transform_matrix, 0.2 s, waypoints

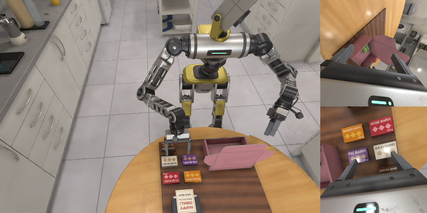R 493 -212 837, 42 3 -91, 8 -100 0, 96. L 442 220 922, 70 -44 -57, 48 -30 82, 110. Base. Camera 901 -267 1702, -63 -3 -78, -1 100 -3
right matrix: 0.902 0.079 0.424 0.493 0.072 -0.997 0.033 -0.212 0.425 0.001 -0.905 0.837; gripper: 0.096
left matrix: 0.532 0.483 0.695 0.442 0.847 -0.304 -0.436 0.220 0.001 0.821 -0.571 0.922; gripper: 0.110
base: 0.000 0.000 0.000

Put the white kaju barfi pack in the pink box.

right matrix: 0.902 0.077 0.424 0.495 0.072 -0.997 0.030 -0.246 0.425 0.004 -0.905 0.828
left matrix: 0.532 0.484 0.695 0.442 0.847 -0.305 -0.436 0.220 0.001 0.820 -0.572 0.921
